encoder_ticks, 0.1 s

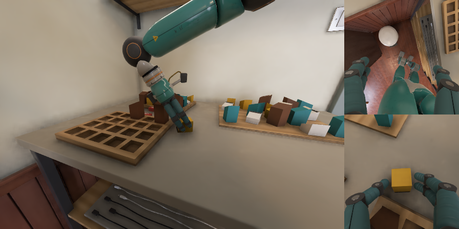R joints 115 49 -103 92 -83 96 85, 480 -223 832, -19 -50 -84, -94 34 1, 51, tips 0 -35 145, 12 34 147, -12 33 147. L joints 124 91 -58 136 -51 100 11, 300 220 1074, 1 0 -100, 38 -93 0, 126, tips 0 75 145, 12 -74 147, -12 -74 147. Torso joints 411. Base. Head -26 20. Camera 183 -41 981, 85 -41 -34, -44 -90 0
3360,2601,874,3097,1099,3143,3015,51,0,-35,145,12,34,147,-12,33,147,3460,3082,1383,3592,1464,3188,2176,126,0,75,145,12,-74,147,-12,-74,147,411,0,0,2048,1754,2275

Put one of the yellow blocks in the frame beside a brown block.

3360,2601,874,3098,1099,3143,3015,41,0,-30,145,12,29,147,-12,28,147,3459,3082,1383,3592,1464,3188,2176,126,0,75,145,12,-74,147,-12,-74,147,411,0,0,2048,1754,2275
